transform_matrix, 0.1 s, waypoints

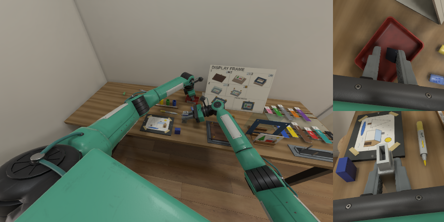R 618 176 56, -35 83 -43, 92 39 -1, 18. L 859 197 41, 38 -19 -90, -78 -60 -20, 26. Base. Head 28 44. Camera 129 40 589, 63 34 -70, 47 -88 0
right matrix: -0.157 0.922 -0.354 0.618 0.396 0.387 0.833 0.176 0.905 -0.009 -0.425 0.056; gripper: 0.018
left matrix: 0.502 -0.776 0.381 0.859 -0.778 -0.598 -0.193 0.197 0.378 -0.200 -0.904 0.041; gripper: 0.026
base: 0.000 0.000 0.000
head: 0.490 0.767

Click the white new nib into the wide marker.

right matrix: -0.159 0.922 -0.353 0.617 0.393 0.386 0.834 0.176 0.906 -0.006 -0.424 0.056; gripper: 0.000
left matrix: 0.502 -0.775 0.384 0.854 -0.778 -0.598 -0.191 0.206 0.378 -0.203 -0.903 0.111
head: 0.482 0.765
